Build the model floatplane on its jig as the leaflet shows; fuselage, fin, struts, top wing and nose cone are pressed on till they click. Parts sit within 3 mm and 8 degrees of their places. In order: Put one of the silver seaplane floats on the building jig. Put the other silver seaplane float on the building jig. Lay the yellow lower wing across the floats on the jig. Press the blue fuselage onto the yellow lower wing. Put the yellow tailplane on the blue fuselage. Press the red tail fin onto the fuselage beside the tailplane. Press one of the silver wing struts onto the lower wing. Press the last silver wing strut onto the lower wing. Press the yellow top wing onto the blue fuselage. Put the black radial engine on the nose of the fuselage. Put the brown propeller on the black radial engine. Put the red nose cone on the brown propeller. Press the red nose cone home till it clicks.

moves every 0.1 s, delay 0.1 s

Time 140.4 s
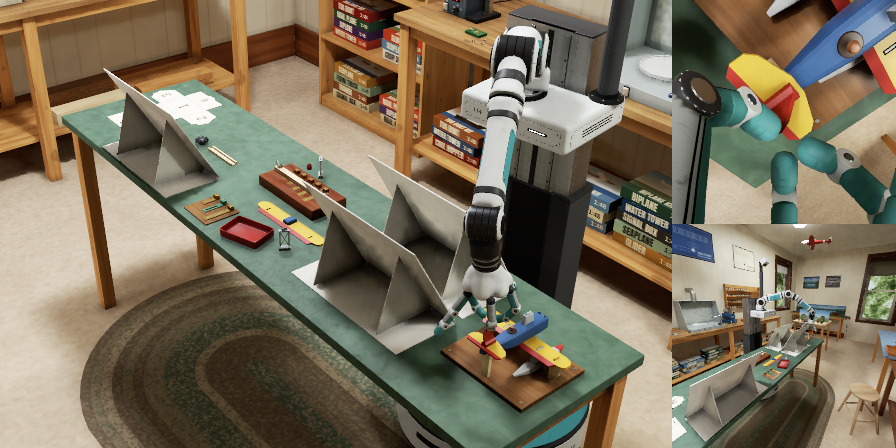C532 R584805649512599501558493419018t500483633i611464630m510514632r490514633l388464630e597690728

R474474527500502500500l499500499
R470473532501502500500
R469474534501503500500
R468475535501503501500
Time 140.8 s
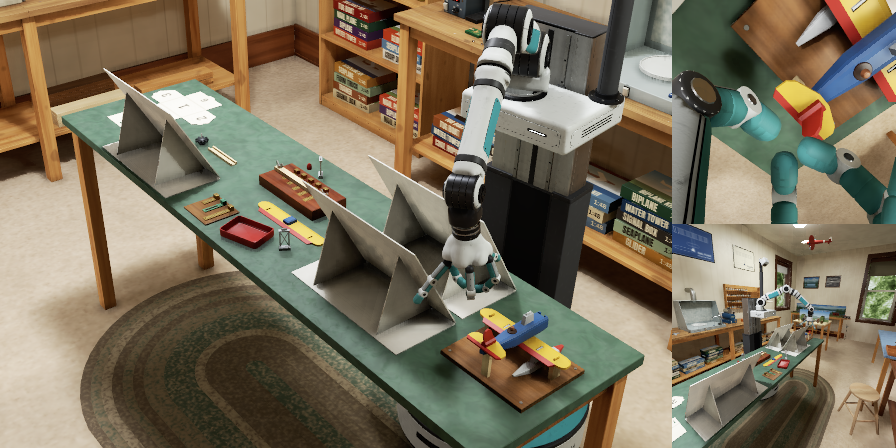C532 R573793661512599500556493417018t500483633i613463629m510514632r490514633l387463629e593676736

R467476536501503501500
R467479538501503501500
R467482539501504501500
R467485540502505501500
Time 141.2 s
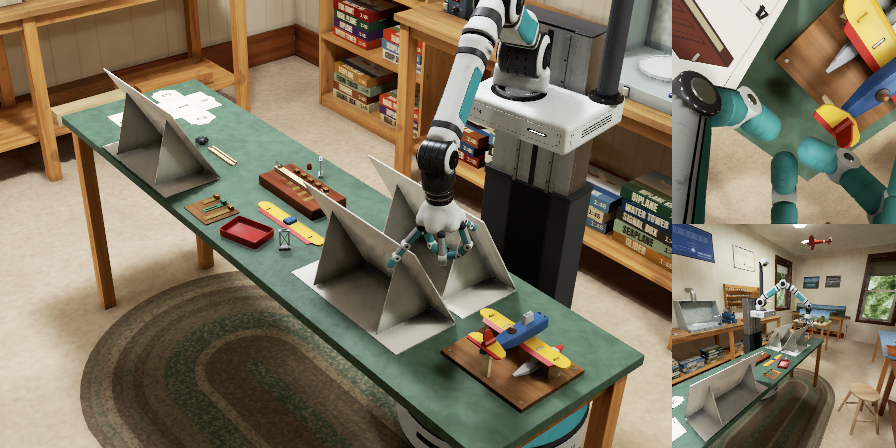C532 R559783678510599500551494414018t500483633i613463629m510514632r490514633l387463629e588663747

R468488541502505501500
R468491542501506501500
R468494543501506501500
R468496544501506501500
